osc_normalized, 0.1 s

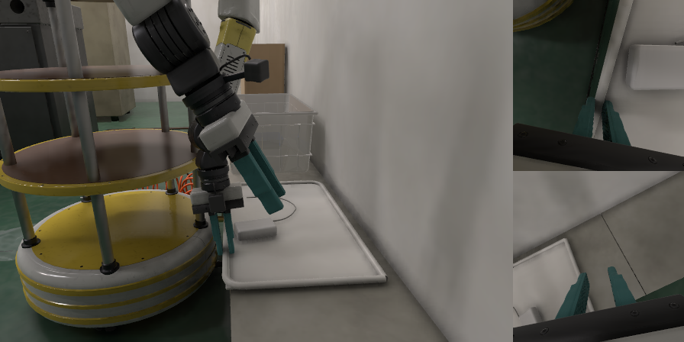R 690 -109 240, 39 33 -86, 53 -84 -8, 32. L 480 -11 21, 18 -2 -98, 71 70 11, 14. Camera 977 -490 450, -61 72 -33, 77 64 -1

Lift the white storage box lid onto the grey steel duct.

[-0.002, -0.009, 0.014, 0.000, 0.000, 0.000, 0.41, 0.013, -0.003, -0.012, 0.009, -0.002, 0.000, 0.41]
